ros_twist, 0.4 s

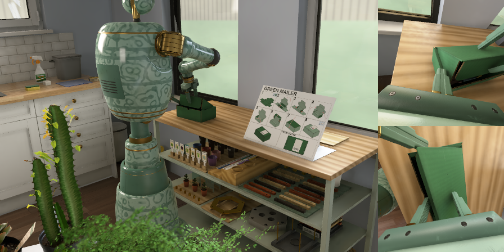R 465 31 125, 22 -1 -97, 97 -4 22, 54. L 463 151 89, 74 -37 -56, -45 -89 1, 0. Base. Camera -1194 -1477 677, 69 65 -31, 67 -74 -4

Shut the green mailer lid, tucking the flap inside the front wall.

right_twist: {linear: {x: -0.003, y: -0.002, z: -0.008}, angular: {x: 0.00, y: 0.03, z: 0.00}}
right_gripper: {position: 0.053}
left_twist: {linear: {x: 0.000, y: 0.000, z: 0.000}, angular: {x: 0.00, y: 0.00, z: 0.00}}
left_gripper: {position: 0.000}
cmd_vel: {linear: {x: 0.000, y: 0.000}, angular: {z: 0.000}}
